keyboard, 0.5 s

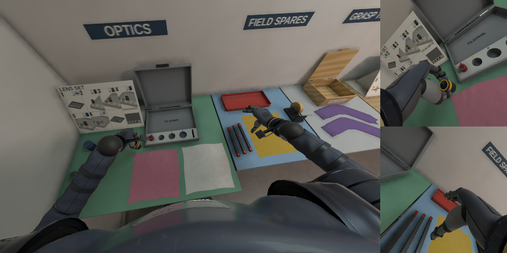R 311 546 392, -9 94 33, -24 -34 91, 96, tips 15 -12 123, 21 106 124, 4 106 125, -13 107 122, -28 104 102. L -279 588 280, 0 100 -1, 25 -1 -97, 27, tips 16 -25 124, 24 -66 125, 7 -67 125, -10 -42 57, -22 -42 51. Base. Head -9 57. Camera 1509, 0 84 55, 100 0 0

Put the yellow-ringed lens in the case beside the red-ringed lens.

L> d84 f11 w66 e11 x15 ring -1 -1 -1
